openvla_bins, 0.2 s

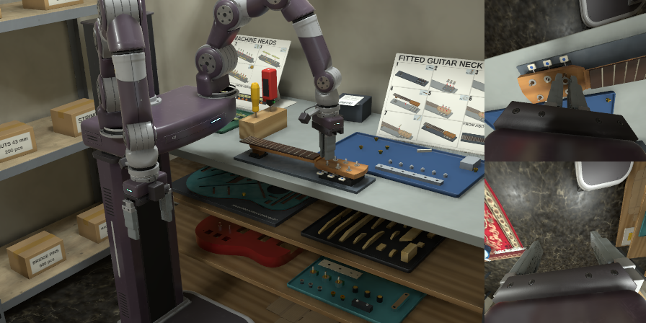R -216 148 1437, 5 92 39, 63 -33 70, 94. L 249 -22 1789, 5 92 39, -43 -33 84, 14. Base. Camera 767, -5 -92 -39

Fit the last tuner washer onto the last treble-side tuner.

128 128 128 128 128 128 255 129 135 130 127 128 129 27 128 128 128
